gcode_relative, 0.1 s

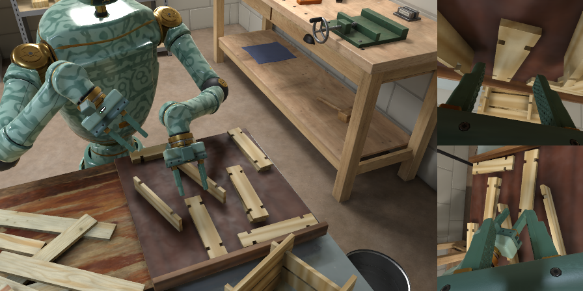R 575 -184 267, 60 40 -69, 0 -87 -50, 36. L 633 -65 73, 65 -24 -72, 35 94 0, 57. Base. Camera 1289 -551 856, -59 52 -61, 66 75 0

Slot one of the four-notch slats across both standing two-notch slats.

T1 G91 G1 X0.0 Y0.0 Z0.0 A0.0 B0.0 C0.0 S35.4
T2 G91 G1 X6.3 Y-2.5 Z-7.0 A-0.3 B-0.3 C0.1 S57.3
